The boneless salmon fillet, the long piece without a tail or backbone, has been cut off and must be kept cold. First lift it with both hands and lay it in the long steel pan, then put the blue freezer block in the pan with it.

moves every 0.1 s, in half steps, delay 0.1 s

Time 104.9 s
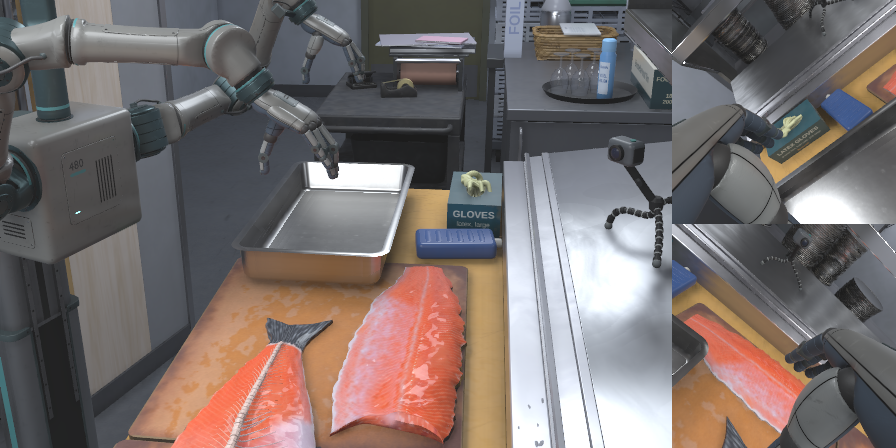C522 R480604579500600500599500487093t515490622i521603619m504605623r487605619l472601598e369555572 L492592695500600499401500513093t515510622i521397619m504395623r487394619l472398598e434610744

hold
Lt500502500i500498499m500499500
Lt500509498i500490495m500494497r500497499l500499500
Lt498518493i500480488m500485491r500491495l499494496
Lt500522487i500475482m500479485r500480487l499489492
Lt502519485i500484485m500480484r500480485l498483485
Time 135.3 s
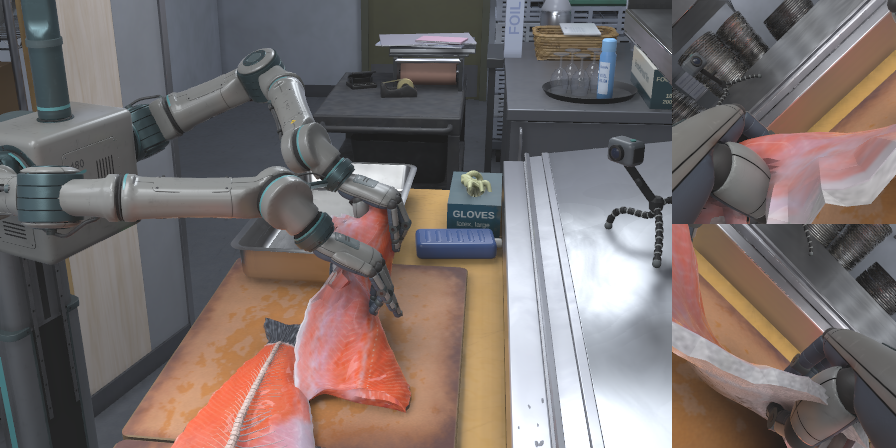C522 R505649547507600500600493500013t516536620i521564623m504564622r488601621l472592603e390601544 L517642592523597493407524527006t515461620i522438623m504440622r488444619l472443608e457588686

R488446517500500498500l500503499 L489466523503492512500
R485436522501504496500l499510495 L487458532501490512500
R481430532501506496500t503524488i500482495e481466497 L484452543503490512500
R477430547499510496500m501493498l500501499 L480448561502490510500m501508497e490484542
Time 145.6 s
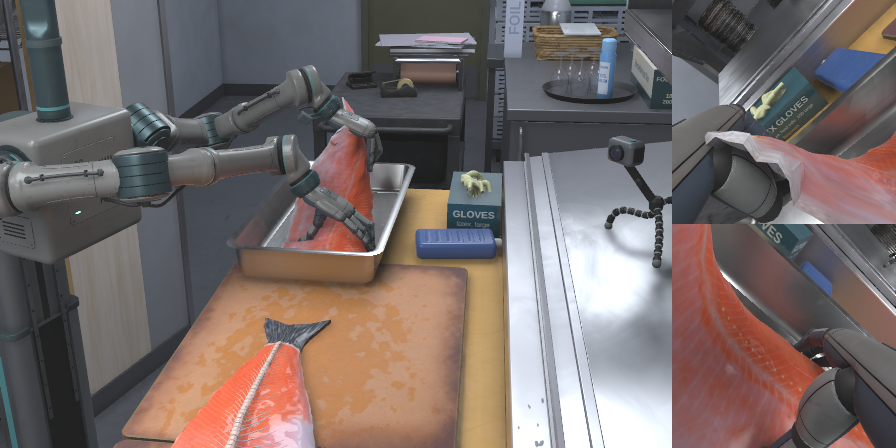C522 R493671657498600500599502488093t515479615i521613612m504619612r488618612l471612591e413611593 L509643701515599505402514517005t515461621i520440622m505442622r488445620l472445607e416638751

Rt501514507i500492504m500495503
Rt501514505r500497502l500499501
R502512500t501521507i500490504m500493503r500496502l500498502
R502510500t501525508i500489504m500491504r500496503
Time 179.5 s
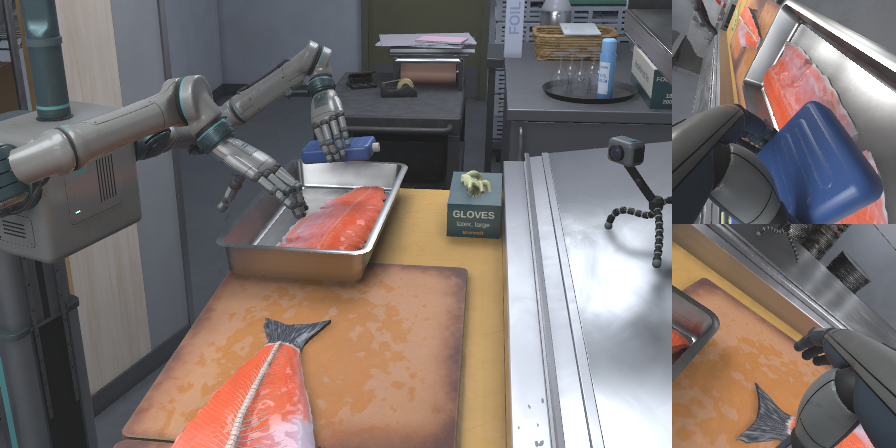C522 R463625586505600498596495472093t515473614i521620608m504621612r488622609l471616587e372593535 L490640722537593496511500599089t515508622i521403621m504405623r488403620l472410603e407639754

L480500526502502501500
L490498511
hold
hold
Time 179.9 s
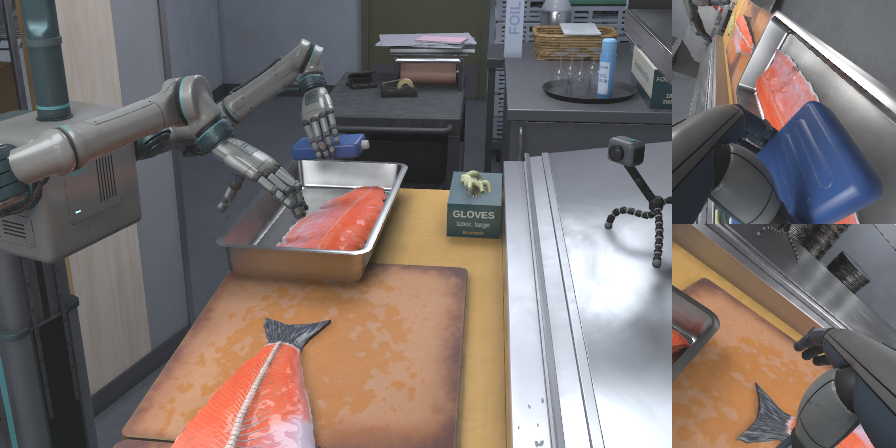C522 R463625586505600498596495472093t515473614i521620608m504621612r488622609l471616587e372593535 L486640727536593496513500599089t515508622i521403621m504405623r488403620l472410603e405639754

L500496500
L500504500t501465501i499513502r500502500
L498520500
L498536500
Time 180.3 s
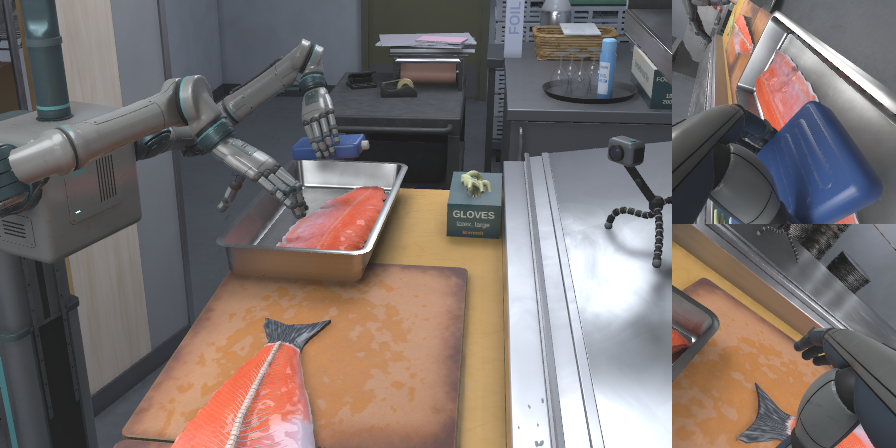C522 R463625586505600498596495472093t515473614i521620608m504621612r488622609l471616587e372593535 L486641727536593496513500599089t516508622i521403621m504405623r488403620l472410603e404640754

L500550500
L500558498
L498560499r500503501
L498558500
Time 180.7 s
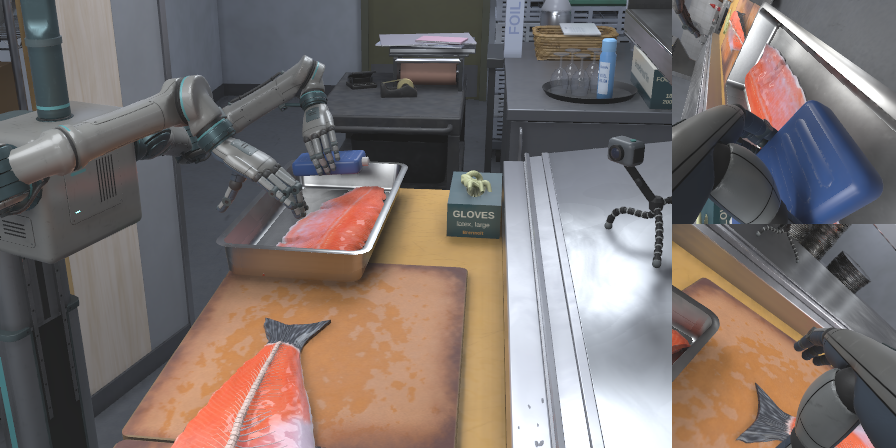C522 R463625586505600498596495472093t515473614i521620608m504621612r488622609l471616587e372593535 L487653727536593496513499599089t516508622i521403621m504405623r488403620l472410603e400646752

L498550500
L498538500
L498526500t498465501r500502500
L498514499e499514494
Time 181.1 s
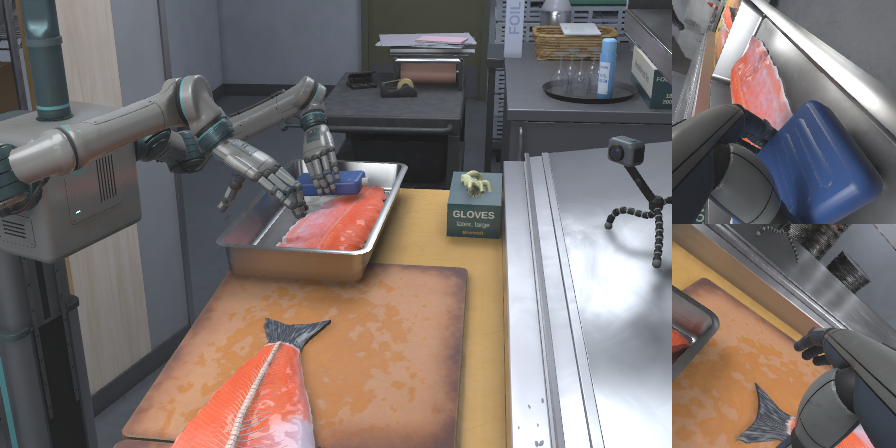C522 R463625586505600498596495472093t515473614i521620608m504621612r488622609l471616587e372593535 L487664727536593496513499599089t517508622i521403621m504405623r488403620l472410603e398650750

L498504499
hold
hold
hold
L500500500t499482502i500506501m500506500r500502500
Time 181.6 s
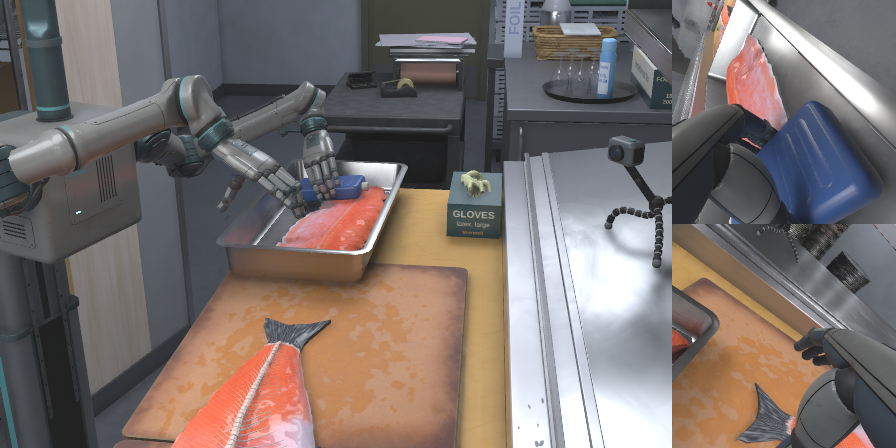C522 R463625586505600498596495472093t515473614i521620608m504621612r488622609l471616587e372593535 L486666727536593496513500599089t516508622i521403621m504405623r488403620l472410603e398651750

Lt501500500i499500500m500501500r500501500
Lt500502500i500498499m500498500r500498500l500498499
Lt500504499i500496499m500496500r500496500l500495498
Lt499507496i500490496m500486497r500490498l500489495
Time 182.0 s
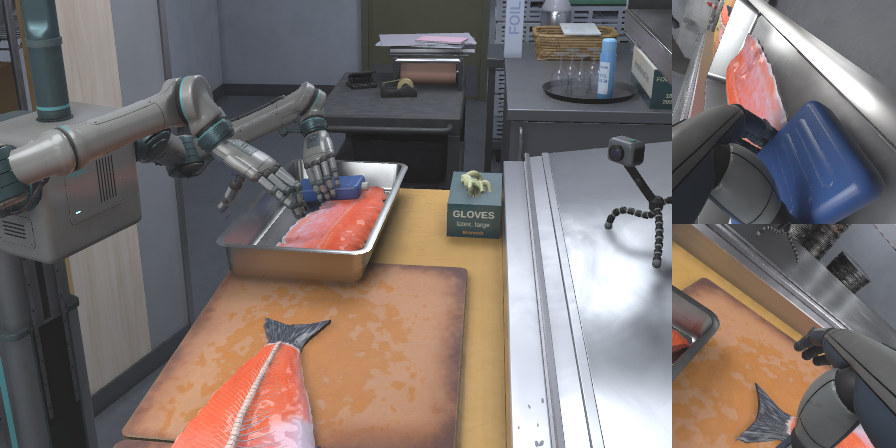C522 R463625586505600498596495472093t515473614i521620608m504621612r488622609l471616587e372593535 L487666727536593496513500599093t517511622i520401620m504404623r487402620l472409603e398652750

Lt497508495i501490496m500486497r500490497l500489495
L500500500t499504497i501492496r500491497l500490495
Lt499499500
Li500500499l500497498
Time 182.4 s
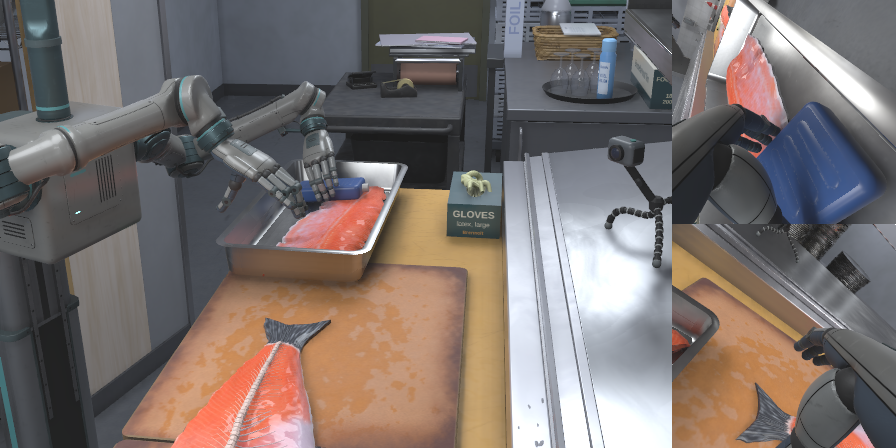C522 R463625586505600498596495472093t515473614i521620608m504621612r488622609l471616587e372593535 L486666727536593496513499599093t515518618i521391616m503390620r487391617l472396597e398651750

Lr500499500
L500494500l500499499
L500482500l500499499
L500468500
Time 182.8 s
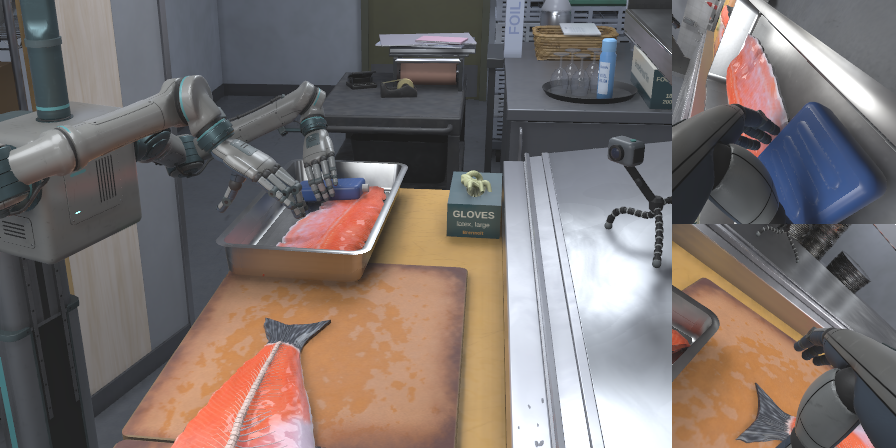C522 R463625586505600498596495472093t515473614i521620608m504621612r488622609l471616587e372593535 L486665727536593496513499599093t515516619i521391616m503389620r487389616l472394596e398650750

L500454498
L501442498
L503430497
L513424493
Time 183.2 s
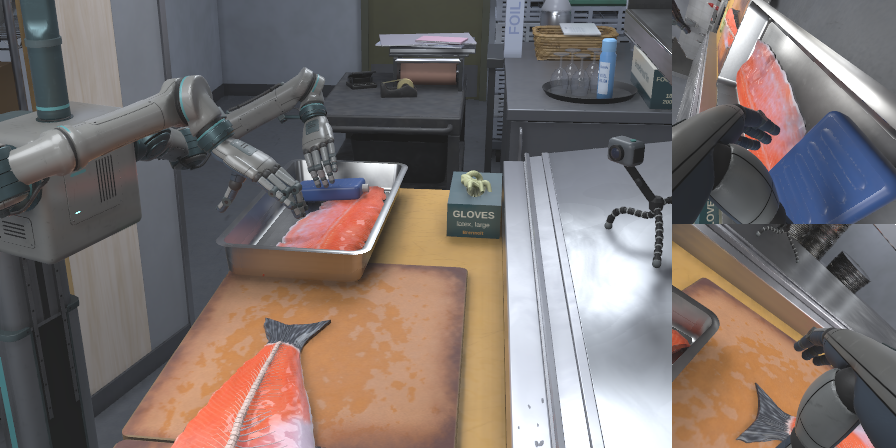C522 R463625586505600498596495472093t515473614i521620608m504621612r488622609l471616587e372593535 L487653727536593496513499599093t515516619i521391616m503389620r487389617l472394595e401644753

L525426485
L533436477
L539452474
L537468476
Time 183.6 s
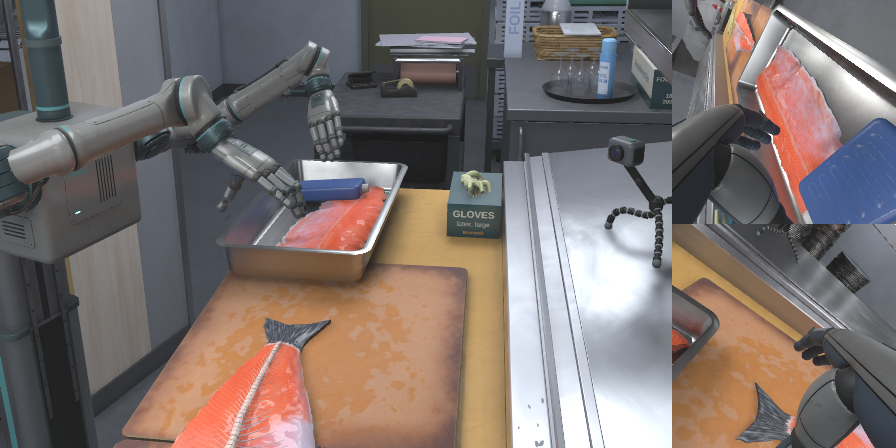C522 R463625586505600498596495472093t515473614i521620608m504621612r488622609l471616587e372593535 L492638723536593496513499599093t515516619i521391616m503389620r487389617l472394595e410634754

L531476482
L518486489
L507494494
hold
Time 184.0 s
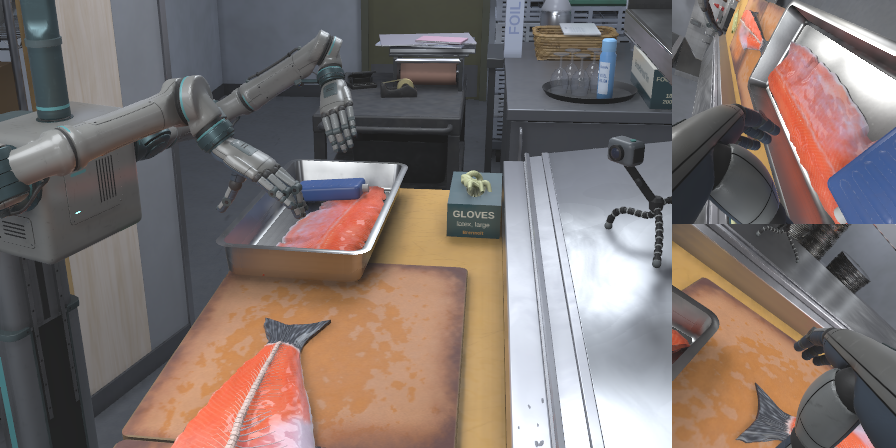C522 R463625586505600498596495472093t515473614i521620608m504621612r488622609l471616587e372593535 L498634720536593496513499599093t515516619i521391616m503389620r487389617l472394595e415630753

hold
hold
hold
hold
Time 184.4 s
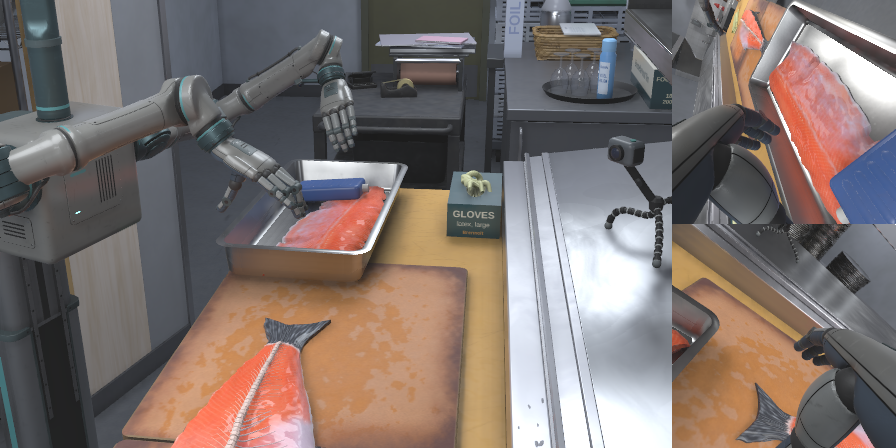C522 R463625586505600498596495472093t515473614i521620608m504621612r488622609l471616587e372593535 L498634720536593496513499599093t515516619i521391616m503389620r487389617l472394595e415630753

hold
hold
hold
hold
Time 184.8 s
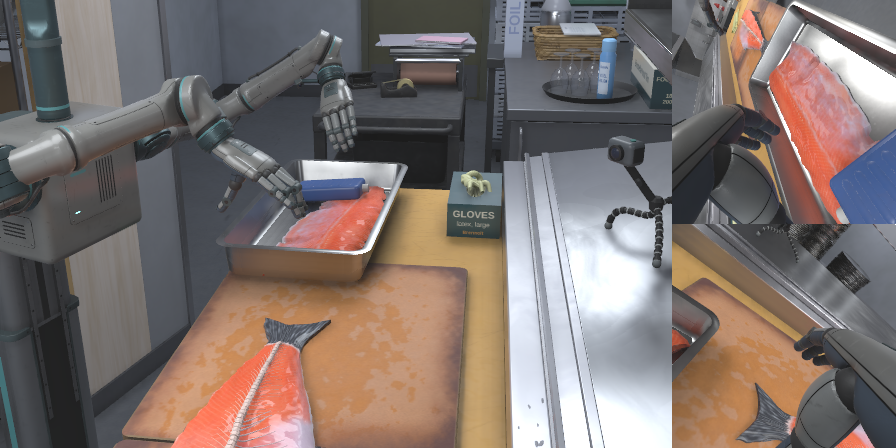C522 R463625586505600498596495472093t515473614i521620608m504621612r488622609l471616587e372593535 L498634720536593496513499599093t515516619i521391616m503389620r487389617l472394595e415630753

done
